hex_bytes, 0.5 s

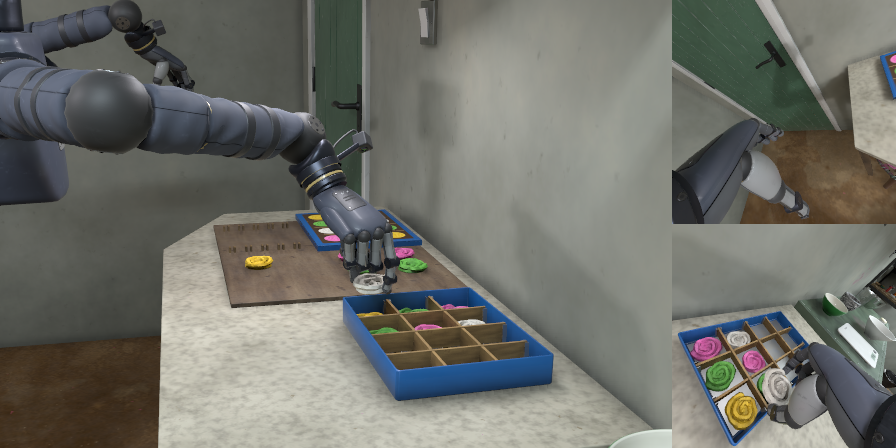R 48 344 1063, 10 99 8, 66 0 -75, 32, tips 15 14 124, 15 77 125, 6 45 62, -10 42 56, -22 42 51. L -390 171 1908, 0 100 0, -68 0 -73, 96, tips 15 12 123, 21 -106 124, 4 -106 125, -13 -107 122, -28 -104 102. Base. Camera 436, 0 24 97, 100 0 0

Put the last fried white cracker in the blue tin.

66EBC588D80488F86AD4D800800800800800800800800800800800800800800800800800800800800800000800800800800800800800800800800800800800800800800800800
